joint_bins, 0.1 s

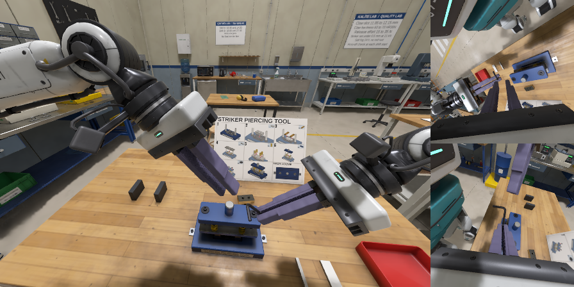R joints 125 63 -118 126 -42 46 126, 351 -71 219, -1 75 -67, 99 10 9, 5. L joints 116 44 -86 117 -54 65 56, 351 10 293, 1 -60 -80, 32 76 -56, 20. Torso joints 387. Base. Camera 159 10 500, 86 9 -51, 11 -99 0

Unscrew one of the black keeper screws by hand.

129 130 127 130 120 132 103 0 124 124 130 126 123 136 95 39 129 128 128 128
